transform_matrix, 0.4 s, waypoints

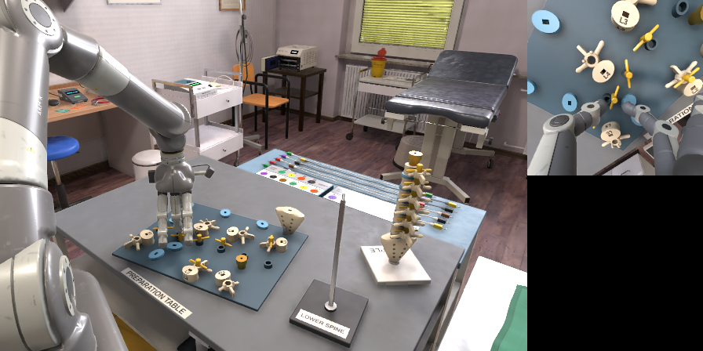R 423 427 848, -2 -5 -100, -44 -89 6, 24, tips 0 -25 176, 30 125 157, 0 23 178, -30 124 157. Base. Camera 111 -409 1405, 52 74 -43, 82 -57 1
matrix: 0.896 -0.444 -0.024 0.423 -0.445 -0.894 -0.053 0.427 0.002 0.058 -0.998 0.848; gripper: 0.024; thumb: 0.000 -0.025 0.176; index: 0.030 0.125 0.157; middle: 0.000 0.023 0.178; ring: -0.030 0.124 0.157
base: 0.000 0.000 0.000

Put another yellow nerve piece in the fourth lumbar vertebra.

matrix: 0.896 -0.443 -0.024 0.422 -0.444 -0.895 -0.049 0.426 0.000 0.055 -0.999 0.833; ring: -0.030 0.124 0.158
